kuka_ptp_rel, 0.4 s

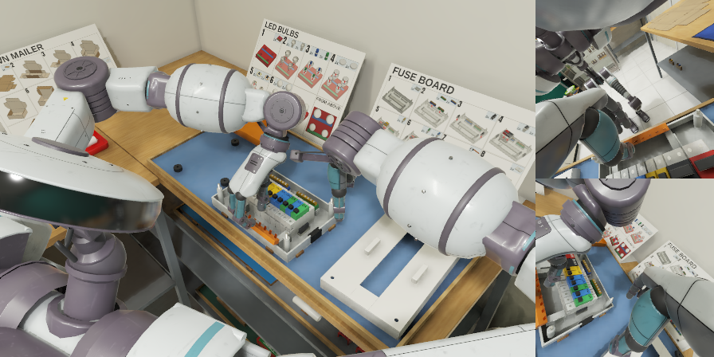R joints 148 63 -99 131 74 -70 57, 643 -182 162, -1 0 -100, 97 25 -1, 60, tips 21 3 153, 21 113 155, 9 54 92. L joints 136 25 -97 103 130 -100 -115, 574 4 98, 4 -2 -100, 97 -23 4, 28, tips 22 -32 153, 33 -81 154, 9 -80 154. Torso joints 275. Camera -44 -398 824, 66 38 -65, 46 -89 -6

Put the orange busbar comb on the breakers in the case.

R: PTP_REL {A1 0.07, A2 0.07, A3 0.05, A4 0.03, A5 0.07, A6 -0.03, A7 -0.05}
R: GRIP(60.2)
L: PTP_REL {A1 1.48, A2 6.95, A3 -1.38, A4 3.43, A5 4.05, A6 14.58, A7 21.02}
L: GRIP(57.0)
L: SET_thumb({thumb_x -0.1, thumb_y 9.4, thumb_z 0.0})
L: SET_index({index_x 0.0, index_y -10.4, index_z 0.0})
L: SET_middle({middle_x 0.0, middle_y -10.9, middle_z 0.0})
